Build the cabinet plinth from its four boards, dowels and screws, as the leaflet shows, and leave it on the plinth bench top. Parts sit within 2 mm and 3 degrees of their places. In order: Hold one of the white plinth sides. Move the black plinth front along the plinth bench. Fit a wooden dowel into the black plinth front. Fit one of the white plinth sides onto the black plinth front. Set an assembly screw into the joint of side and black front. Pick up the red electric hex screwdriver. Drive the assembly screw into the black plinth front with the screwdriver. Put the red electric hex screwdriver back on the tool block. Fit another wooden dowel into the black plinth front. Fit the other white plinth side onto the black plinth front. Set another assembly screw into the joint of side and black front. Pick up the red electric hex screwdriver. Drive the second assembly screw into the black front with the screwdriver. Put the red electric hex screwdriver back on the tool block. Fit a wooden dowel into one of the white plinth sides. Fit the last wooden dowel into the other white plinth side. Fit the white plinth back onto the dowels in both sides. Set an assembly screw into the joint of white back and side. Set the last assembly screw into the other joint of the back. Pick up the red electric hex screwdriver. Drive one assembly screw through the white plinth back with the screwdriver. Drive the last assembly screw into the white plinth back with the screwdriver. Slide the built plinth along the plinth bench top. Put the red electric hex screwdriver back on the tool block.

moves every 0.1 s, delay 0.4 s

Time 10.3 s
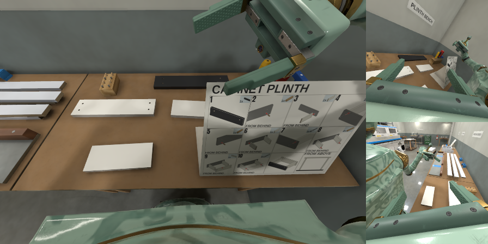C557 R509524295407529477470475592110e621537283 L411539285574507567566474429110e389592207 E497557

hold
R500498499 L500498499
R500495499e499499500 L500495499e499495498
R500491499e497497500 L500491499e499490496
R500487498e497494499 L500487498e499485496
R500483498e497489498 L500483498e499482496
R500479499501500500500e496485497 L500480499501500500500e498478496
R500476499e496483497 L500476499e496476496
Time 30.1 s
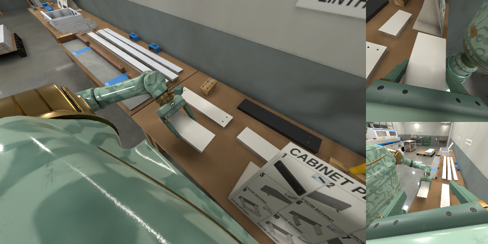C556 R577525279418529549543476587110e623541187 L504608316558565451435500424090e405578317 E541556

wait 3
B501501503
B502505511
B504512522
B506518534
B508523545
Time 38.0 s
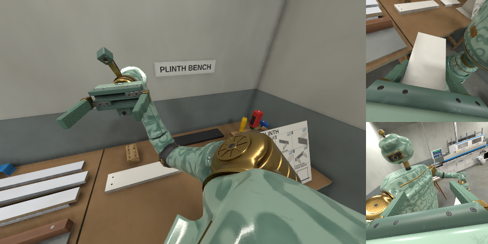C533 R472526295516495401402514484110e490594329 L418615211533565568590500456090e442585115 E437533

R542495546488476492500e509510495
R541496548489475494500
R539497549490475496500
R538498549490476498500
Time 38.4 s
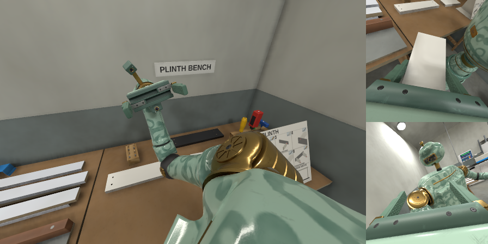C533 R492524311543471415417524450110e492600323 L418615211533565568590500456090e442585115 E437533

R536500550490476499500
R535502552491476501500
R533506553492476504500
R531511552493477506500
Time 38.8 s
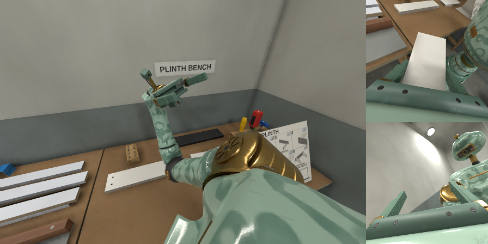C533 R508522329564456437439521424110e496602324 L418615211533565568590500456090e442585115 E437533

R530515552493478508500
R527521552493478510500
R523526550493479512500
R518533547493481514500
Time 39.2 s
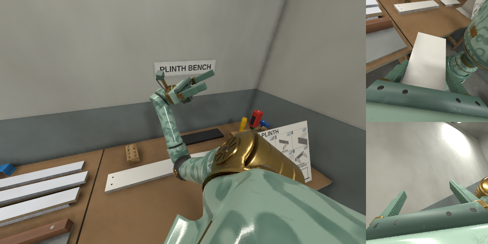C533 R524524354583451472472507404110e505604327 L418615211533565568590500456090e442585115 E437533

R513540544494483515500
R508546540494485517500
R503550536494486519500
R499553531494488520500
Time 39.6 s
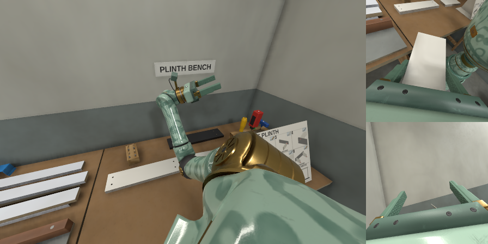C533 R535534375593464503502496400110e509605328 L418615211533565568590500456090e442585115 E437533

R495555527495490521500e498502496
R492556523495491522500
R491556521494493523500
R489556518494496523500
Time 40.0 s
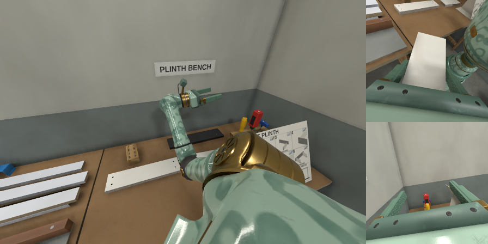C533 R538551390596485523522491403110e509605327 L418615211533565568590500456090e442585115 E437533

R488557517494498524500
R487557515494500524500
R487555514494501524500
R486555514493503524500
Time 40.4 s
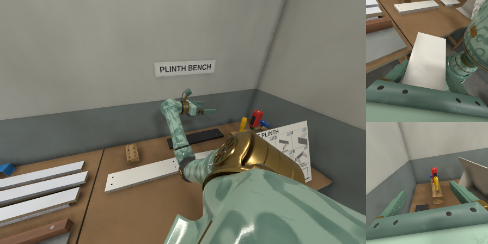C533 R534579402591523536538493408110e506605326 L418615211533565568590500456090e442585115 E437533

R486554513493505524500
R487548511493505522500
R489538509494505518500e506490514
R494521505497503510500
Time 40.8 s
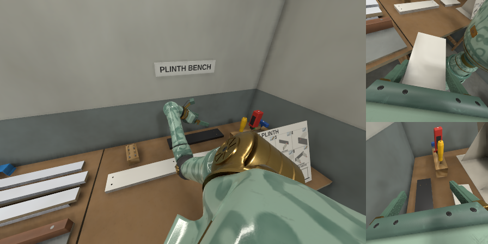C533 R530601408579552532539498408110e505604328 L418615211533565568590500456090e442585115 E437533

R498506501
R500500500
R501499500
hold
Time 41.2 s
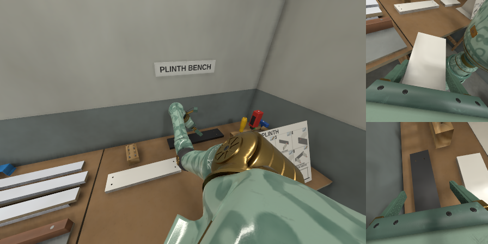C533 R524623413560578519531499405110e506598335 L418615211533565568590500456090e442585115 E437533

hold
R503511504
R504523508
R505528508
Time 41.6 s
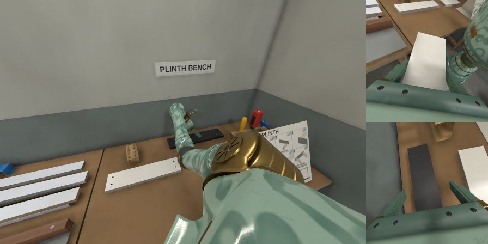C533 R524624414559579519531500405110e506598335 L418615211533565568590500456090e442585115 E437533

R504526507500499500500
R503521504
R502517502
R502515501
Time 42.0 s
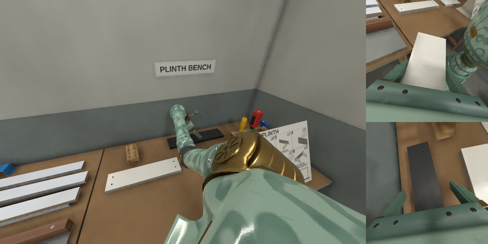C533 R525630416559578519531500405110e509598336 L418615211533565568590500456090e442585115 E437533

R501514500
R501508500
hold
hold
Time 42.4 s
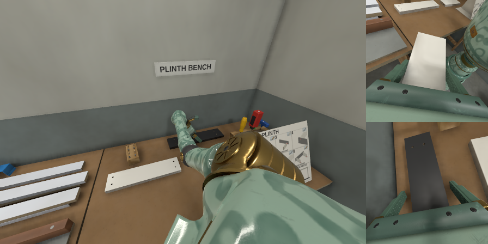C533 R526639418559578519531500405110e510598336 L418615211533565568590500456090e442585115 E437533

R500500500500500500460
R500500500500500500460
R500500499500500500460
R500500499500500500490
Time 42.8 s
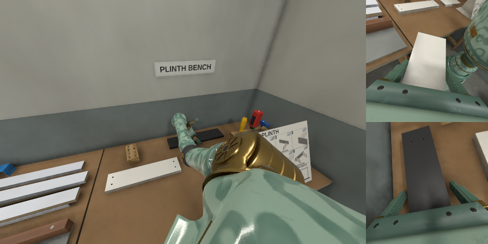C533 R526643418559578519532500405110e510598336 L418615211533565568590500456090e442585115 E437533

R500499500500500500490
R501493500500500500490
R501485499
R501481499
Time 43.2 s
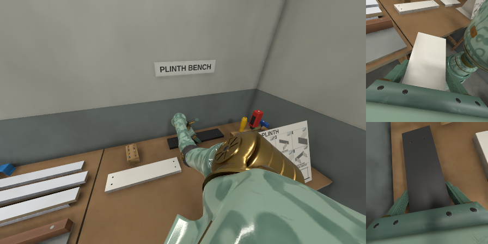C533 R526643418559578520532500405089e510598336 L418615211533565568590500456090e442585115 E437533

R501479498
R501480497
R501482497
R501489498
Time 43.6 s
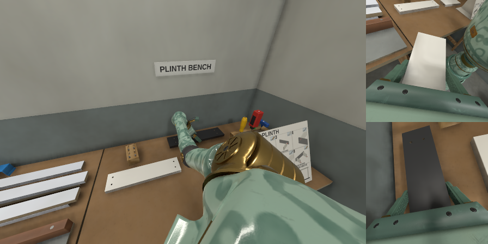C533 R526639417559579519532500405089e510598336 L418615211533565568590500456090e442585115 E437533

hold
hold
R498494492501494500500e505512488
R496490482502489500500
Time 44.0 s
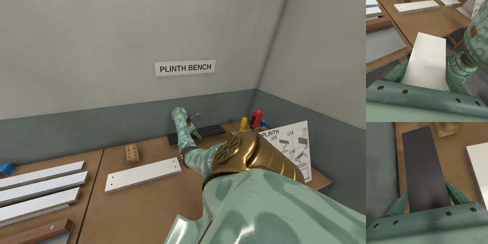C533 R527632416559579520532500405089e509598335 L418615211533565568590500456090e442585115 E437533

R494488474503485500500
R493487471503483500500
R492487469503482500500
R492487469502483500500
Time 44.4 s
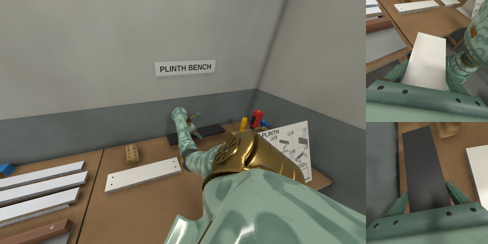C533 R525630413557578526540501408089e510604330 L418615211533565568590500456090e442585115 E437533

R492487470502483500500
R491487470503482500500
R489487470503482500500e513513468
R487487470503482500500
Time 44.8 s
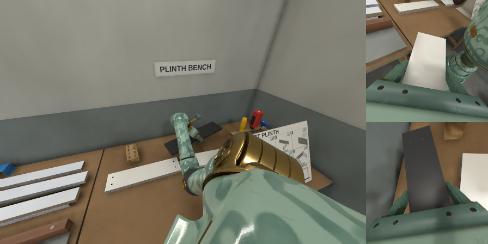C533 R522624400546577544563505423089e512614313 L418615211533565568590500456090e442585115 E437533

R484487471503482500500
R481488471502482500500
R479489473502482500500
R476489475503482501500
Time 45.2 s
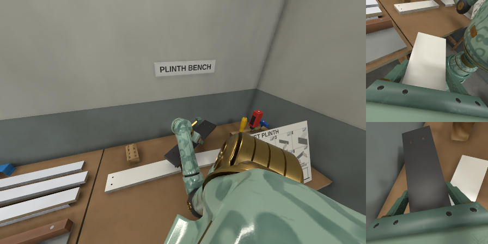C533 R517619387532575558582509444089e517620299 L418615211533565568590500456090e442585115 E437533

R472490477503482501500
R470491479503481501500
R467493481503481501500
R465494484502482500500
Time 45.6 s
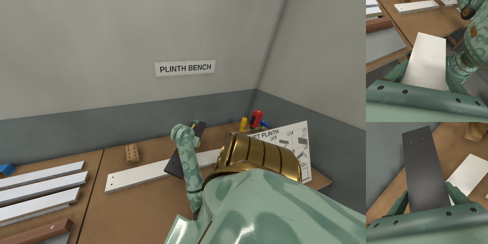C533 R507614375514573567595511469089e521622288 L418615211533565568590500456090e442585115 E437533

R464494486502482500500
R463494487503481501500e506500500
R463495489503481501500
R463496490503482501500
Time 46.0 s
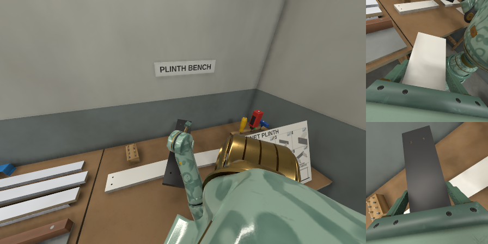C533 R493612367494570571599511497089e523623282 L418615211533565568590500456090e442585115 E437533

R462497491503482501500
R461496492503481501500
R462496492502481501500
R462497493503481501500
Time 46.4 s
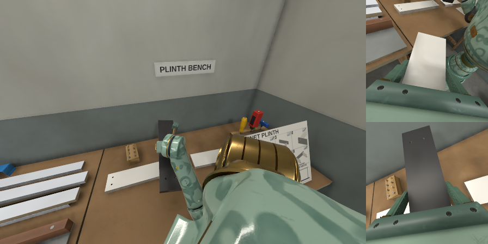C533 R479610362476567570597512522089e525623283 L418615211533565568590500456090e442585115 E437533

R462497493503482501500
R462497493503482501500
R462497493503481501500
R462497493502481501500
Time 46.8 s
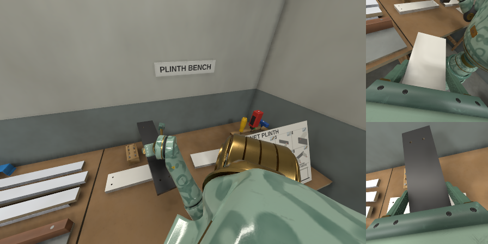C533 R462609359456565563586511549089e524623286 L418615211533565568590500456090e442585115 E437533

R463497493502482501500
R463497494503482501500
R463497493503482501500e478495506
R464497493503482501500e458493486
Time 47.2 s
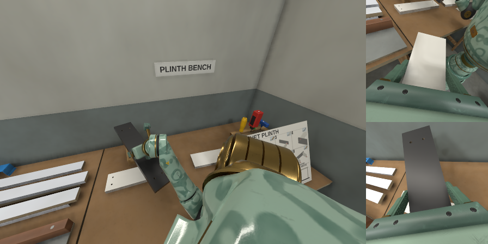C533 R443609355438562548566508575089e520621293 L418615211533565568590500456090e442585115 E437533

R463497493503482501500e445489474
R462497492502482501500e445484477
R463497491502482501500e453480486
R465497491502482502500e460480493
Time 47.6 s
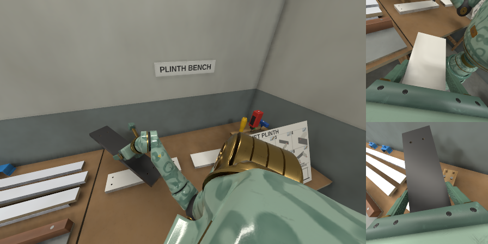C533 R427609352426560532543505590089e509619294 L418615211533565568590500456090e442585115 E437533

R469497492502485502500e468481498
R475498494502488501500e477484502
R486497497501493500500e487490502
hold
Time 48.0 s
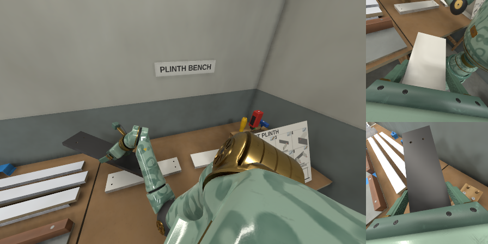C533 R410608349419558511515502599089e488611289 L418615211533565568590500456090e442585115 E437533

hold
hold
hold
R501496499500500501500 L501496500e499495499
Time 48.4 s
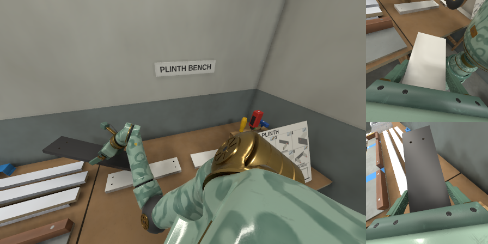C533 R403608348418558503503500600089e482607289 L418615211533565568590500456090e442585115 E437533

R501491499e501493500 L501492500e497486497
R501486500e501487501 L501487499e496479496
R502482500e501482500 L501483499e497476497
R502478500e502478500 L500480499e497474497
R501475499e501476500 L501476499e497472497
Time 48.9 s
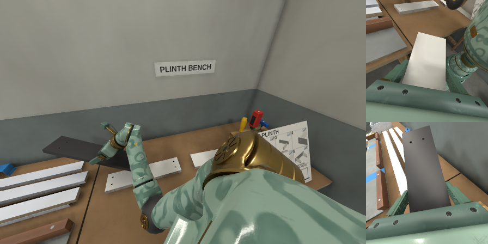C533 R403608348418557503504500600089e482607289 L418615211533565568590500456090e442585115 E437533

R501473499e501476501 L501474500e497472498
R501474499e501476501 L501475500e498473498
R501477500e501476500 L500478499e499476499
R501479500e501477499 L500479500e500477500
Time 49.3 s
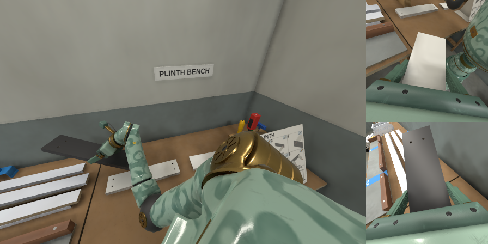C533 R401607349418557503504500600089e480604291 L416615212533565568590500456090e437579115 E437533

R501478500e501477499 L501479500e500477500
R501477499e501477499 L501477500e500477499
R501479499e501478499 L501479499e500478500
R501479500e501478500 L500479499e500478500
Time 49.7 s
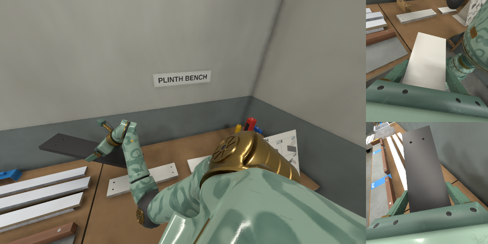C533 R399606350418557503504500600089e478605292 L414613213533565568590500456090e435579115 E437533

R501479500e501478500 L500479500e500478500
R501477500e501477500 L501478500e499477500
R501478499e501478499 L501479499e500477500
R501478499e501478500 L501479499e500478500
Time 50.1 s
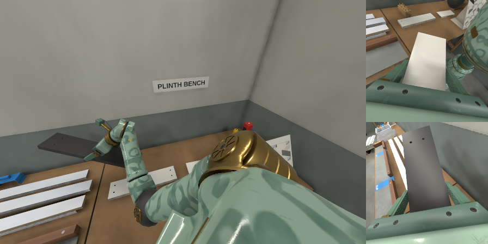C533 R397606351418557503504500600089e476602293 L411614215533565568590500457090e432577116 E437533

R501479499e501478500 L500479500e500478500
R501479500e501477500 L500479500e499478500
R501478500e500477500 L501478500e500477500
R501478500e500477500 L501478499e500477500
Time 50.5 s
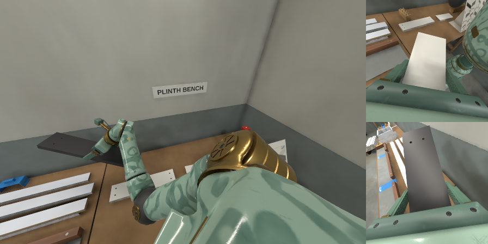C533 R395606352418557503504500600089e475603293 L410614215533565568590500456090e431577117 E437533

R501477500e500478500 L501478499e499477500
R501478500e500479500 L501479500e499478500
R501479499e501479500 L501479500e499479500
R501478499e501478500 L501479500e499478500
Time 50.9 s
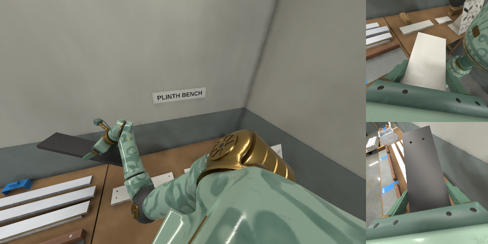C533 R394607352418557503504500600089e474602294 L409614216533565568590500457090e429577118 E437533

R501478500e500478500 L501479499e499477500
R501479500e500479500 L500480499e499477500
R501482500e501480500 L500482500e499478500
R501485500e501480499 L501485500e499479501
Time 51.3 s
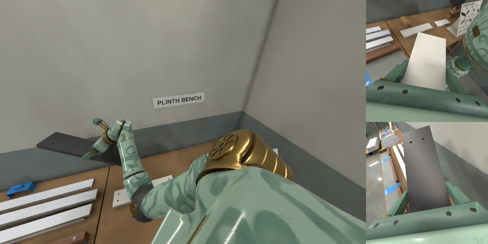C533 R393607353418557503504500600089e474600294 L408614217533565568590500457090e428575118 E437533

R501489500e501486499 L501489499e499485500
Re500493499 L501494499e499492500
R501497499 Le499497500
hold
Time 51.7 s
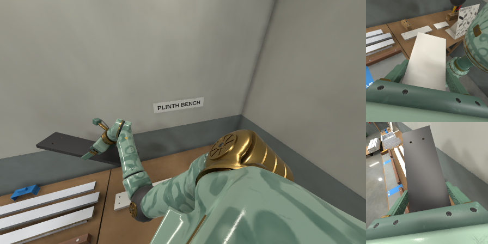C533 R392607353418557503504500600089e473601294 L407614217533565568590500457090e427575118 E437533

hold
hold
hold
E502510
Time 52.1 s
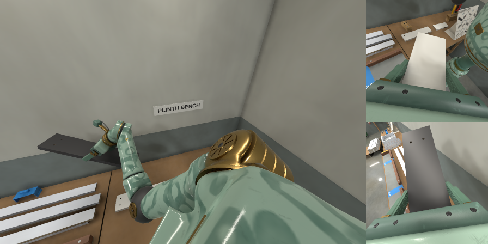C533 R392609353418557503504500600089e473601294 L407616217533565568590500457090e427575118 E437533

E506535
E512567
E516591
E517598
E514582
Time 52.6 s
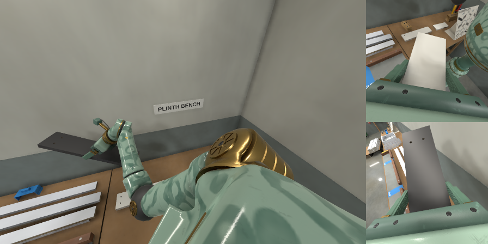C535 R393608354418557503504500600089e473601294 L407615218533565568590500456090e426574119 E437534

E509552
hold
hold
hold
